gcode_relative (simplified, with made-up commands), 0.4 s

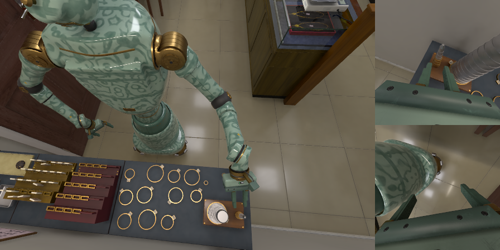R 127 -320 546, -10 23 -97, 48 -84 -25, 110. L 544 508 936, 76 12 -64, 15 -99 0, 28. Base. Camera 539 338 1650, -40 -6 -92, -6 100 -4

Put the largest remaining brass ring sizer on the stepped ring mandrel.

T2 G91 G1 X-74.6 Y-26.2 Z-9.5 A0.2 B0.3 C7.3 S28.4
